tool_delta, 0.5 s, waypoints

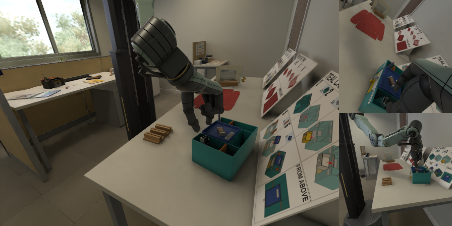R 84 222 402, 12 99 -7, 80 -5 60, 17, tips 19 31 148, 20 81 150, 8 53 89, -13 48 80. Base. Camera 1154, -3 41 91, 100 7 0

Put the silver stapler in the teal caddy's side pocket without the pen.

R536496475504465501528t500481500i499520500m500499500r500500499 B500500501
